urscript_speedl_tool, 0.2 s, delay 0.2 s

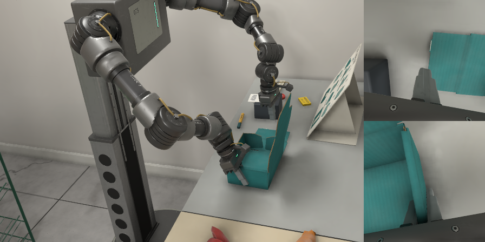R 109 1007 1285, 41 90 -17, -41 1 -91, 9. L 272 967 1649, 9 100 -5, -50 0 -86, 0. Base. Camera 1031, -6 49 87, 99 12 0

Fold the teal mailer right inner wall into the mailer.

speedl(in_tool([0.000, 0.000, 0.000, 0.00, 0.00, 0.00]), a=5) # right
rq_move(236) # right
speedl(in_tool([0.000, 0.000, 0.000, 0.00, 0.00, 0.00]), a=5) # left
rq_move(255) # left
set_base([0.000, 0.000, 0.00])
